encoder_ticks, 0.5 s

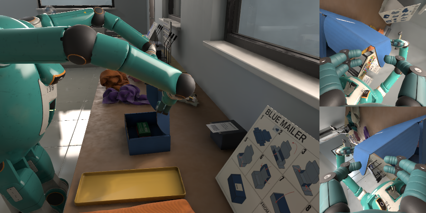R joints 99 47 -121 55 16 70 -91, 568 -108 236, -10 89 -45, -34 -46 -82, 46, tips 0 -32 130, 12 31 130, -12 31 131. L joints 101 55 -121 68 18 61 -93, 555 124 240, -1 -90 -44, 38 -41 83, 46, tips 0 32 130, 12 -31 130, -12 -31 131. Torso joints 482. Base. Camera 427 -1025 576, 13 92 -38, 99 -14 0
3172,2588,676,2677,2235,2847,1011,46,0,-32,130,12,31,130,-12,31,131,3194,2676,667,2821,2257,2744,989,46,0,32,130,12,-31,130,-12,-31,131,482,0,0,2048

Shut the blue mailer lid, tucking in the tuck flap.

3169,2602,688,2742,2232,2786,977,46,0,-32,129,12,31,131,-12,31,131,3183,2684,683,2871,2255,2689,953,46,0,31,129,12,-32,131,-12,-31,131,482,0,0,2048
